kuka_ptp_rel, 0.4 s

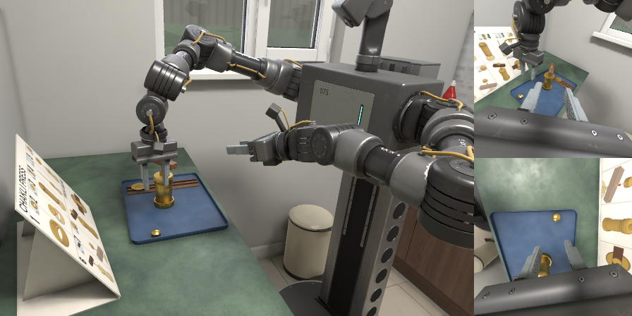R joints 110 13 -121 77 -69 25 -119, 611 -169 149, 0 0 -100, 100 4 0, 44. L joints 89 38 -90 137 -20 -29 -81, 443 -24 280, 35 -89 -30, -93 -36 0, 44. Torso joints 669. Camera 867 647 577, -49 -78 -38, -86 51 5

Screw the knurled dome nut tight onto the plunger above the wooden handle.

R: PTP_REL {A1 -9.14, A2 -4.95, A3 -0.98, A4 -8.97, A5 3.23, A6 -3.38, A7 5.98}
L: PTP_REL {A1 0.10, A2 -0.17, A3 -0.02, A4 0.07, A5 -0.09, A6 -0.21, A7 0.15}
